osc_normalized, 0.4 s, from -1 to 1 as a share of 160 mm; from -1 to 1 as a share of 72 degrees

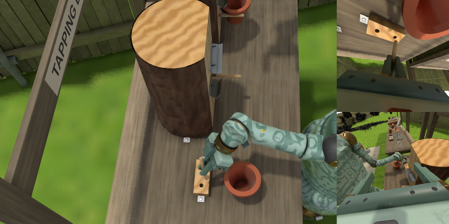R 464 -96 532, -17 91 -37, 98 20 5, 110. L 512 381 126, 45 44 -77, -47 85 22, 11. Base. Camera 320 789 1384, 25 -41 -88, -95 -28 -14

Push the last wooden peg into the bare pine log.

[0.000, 0.000, 0.000, 0.000, 0.000, 0.000, -1.00, -0.095, -0.298, 0.056, 0.166, 0.112, -0.395, 1.00, 0.000, 0.000, 0.000]
